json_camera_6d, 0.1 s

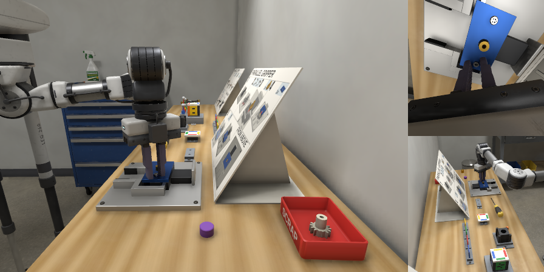R -106 78 506, 2 96 27, 85 -16 50, 17. Base. Camera 1065, -1 -96 -28
{"arm": {"position": [-0.106, 0.078, 0.506], "rotation": [-0.527, -0.216, 0.822, 0.850, -0.155, 0.504], "gripper": 0.017}, "base": [0.000, 0.000, 0.000]}

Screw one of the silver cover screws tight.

{"arm": {"position": [-0.106, 0.078, 0.506], "rotation": [-0.660, -0.195, 0.726, 0.751, -0.189, 0.632], "gripper": 0.025}, "base": [0.000, 0.000, 0.000]}
